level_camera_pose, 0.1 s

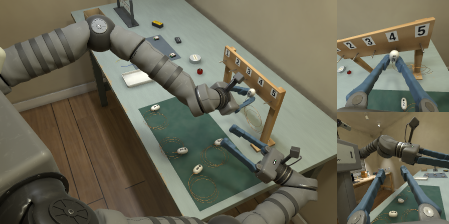R 183 671 581, -79 -35 50, 53 -1 84, 47. L 266 668 761, 72 42 55, 39 40 -83, 17. Camera 870, 0 70 72, 100 1 0
R546668395421465550553499584047 L567667440572542555539540417017

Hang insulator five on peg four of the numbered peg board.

L568667441572542555540540417011
